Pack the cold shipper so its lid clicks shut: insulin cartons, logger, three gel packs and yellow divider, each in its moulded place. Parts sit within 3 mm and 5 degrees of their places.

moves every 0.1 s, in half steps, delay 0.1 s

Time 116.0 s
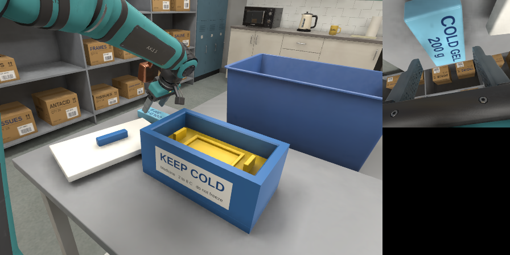C528 R468590449456583534439500421072

R500526497
hold
hold
R499498498500500500493
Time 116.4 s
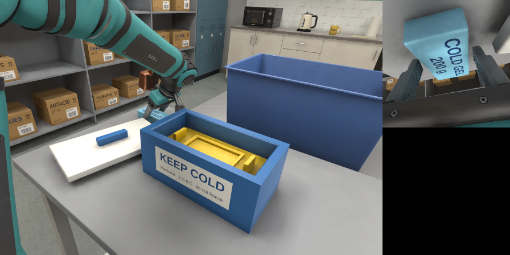C528 R468594449456583534439500421072

hold
R499496498500500500493
hold
R500496497500500500493
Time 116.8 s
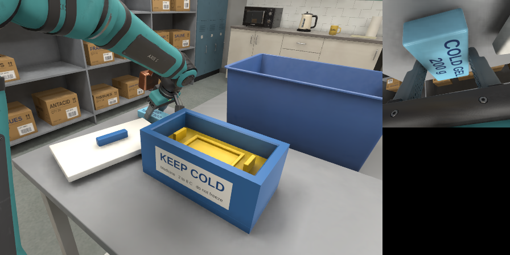C528 R468594449456583534439499421058

hold
hold
hold
R500472497
R501442494
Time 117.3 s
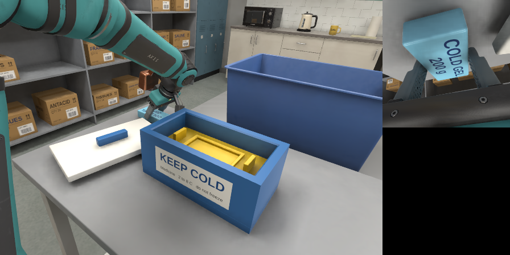C528 R468594449456583534439499421058

R508404484
R517382467
R531378445
R542384427
